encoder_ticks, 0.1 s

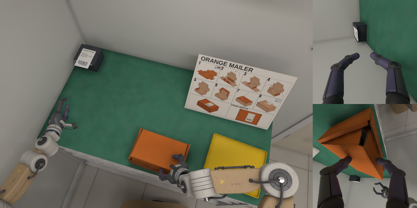R joints 103 13 -103 120 -62 -24 52, 383 -26 913, 39 34 -86, -78 62 -10, 61, tips 0 -41 146, 0 37 146. L joints 39 61 -52 89 -1 -25 72, 613 466 915, 94 5 -35, -35 2 -94, 26, tips 0 22 146, 0 -21 147. Torso joints 467. Base. Camera 214 6 1896, 41 4 -91, 10 -100 0
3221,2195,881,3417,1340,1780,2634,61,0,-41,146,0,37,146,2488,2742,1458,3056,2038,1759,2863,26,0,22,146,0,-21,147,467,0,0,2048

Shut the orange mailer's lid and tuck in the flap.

3198,2240,911,3352,1375,1920,2570,49,0,-33,146,0,32,146,2489,2724,1460,3043,2058,1723,2857,26,0,21,146,0,-21,147,467,0,0,2048
